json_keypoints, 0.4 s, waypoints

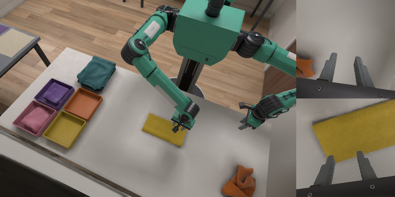R 559 62 113, 0 -7 -100, -10 -99 7, 43. L 445 363 193, 9 -10 -99, -99 8 -9, 34. Base. Camera 977 18 1049, -47 -17 -86, -40 91 4
{"right": {"points": [559.7, 70.3, 233.2, 562.3, 92.9, 111.3, 556.1, 30.7, 115.7]}, "left": {"points": [434.7, 374.5, 311.9, 418.4, 364.9, 190.4, 471.6, 360.6, 195.4]}, "base": [0.0, 0.0, 0.000]}

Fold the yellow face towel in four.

{"right": {"points": [560.7, 130.8, 173.6, 560.8, 142.6, 50.2, 561.9, 80.7, 60.1]}, "left": {"points": [434.7, 374.6, 311.8, 418.4, 365.0, 190.3, 471.6, 360.6, 195.3]}, "base": [0.0, 0.1, 0.000]}
